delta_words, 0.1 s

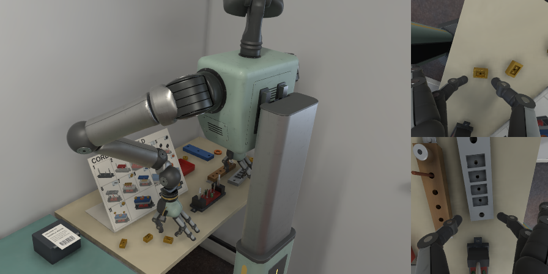R 216 961 1611, 7 100 5, 84 -3 -54, 66, tips 0 -42 145, 23 102 129, 0 41 147, -23 103 129. L -61 965 1163, 3 100 -1, -96 3 27, 44, tips 0 32 145, 23 -101 130, 0 -30 147, -23 -102 129. Base. Camera 1018, 3 44 90, 100 -8 0

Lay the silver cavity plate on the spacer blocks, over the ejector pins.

R right 28 down 2 away 37 tipnear 3 ccw 1 tipleft 2 open 1t500500500i500500500m500500500r500500500 L left 1 tipaway 0 open 1t500500500i500499499m500500500r500500500 B500500500
